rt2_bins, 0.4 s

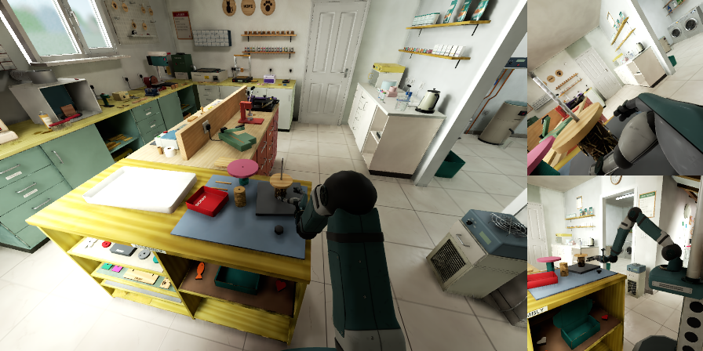R 707 52 938, 76 62 -20, 62 -78 -5, 88, tips 15 -5 124, 22 98 125, 4 98 125. Base. Head 0 36. Camera 28 172 1537, 81 0 -59, -1 -100 0

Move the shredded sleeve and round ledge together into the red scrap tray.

0 133 126 128 118 128 129 21 128 128 128 128 128 128 128 128 128 128 128 128 128 128
